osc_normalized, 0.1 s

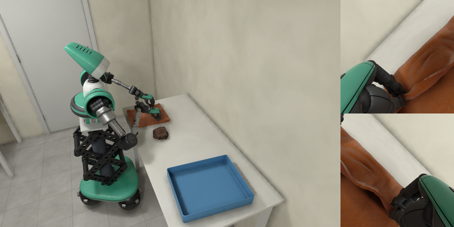R 464 -67 37, 21 0 -98, 96 17 20, 0, tips 16 42 124, 21 53 126, 5 48 126, -13 47 122, -28 49 109. L 477 133 37, 20 -1 -98, -96 18 -20, 0, tips 16 -40 125, 22 -54 127, 8 -53 126, -13 -47 122, -28 -49 110. Base. Camera 49 -1519 1123, 28 77 -57, 93 -36 -3

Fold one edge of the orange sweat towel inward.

[-0.044, 0.001, -0.004, 0.005, 0.005, 0.007, 1.00, 0.000, 0.000, 0.000, 0.000, 0.000, 0.000, 0.000, 0.000, 0.000, 0.000, 0.000, 0.000, 0.000, 0.000, 0.000, -0.033, 0.002, -0.005, 0.000, 0.000, 0.000, 1.00, 0.000, 0.000, 0.000, 0.000, 0.000, 0.000, 0.000, 0.000, 0.000, 0.000, 0.000, 0.000, 0.000, 0.000, 0.000, 0.000, 0.000, 0.000]
